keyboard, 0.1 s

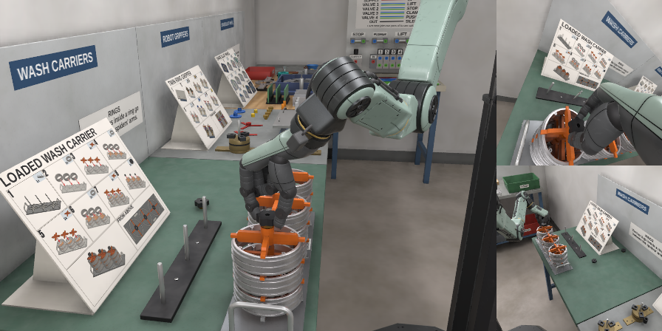R 26 352 704, 0 100 0, -76 0 64, 17, tips 20 31 149, 20 79 150, 8 54 76, -13 52 67. Base. Camera 543, -1 35 94, 100 2 0

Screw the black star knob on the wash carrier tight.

> x1
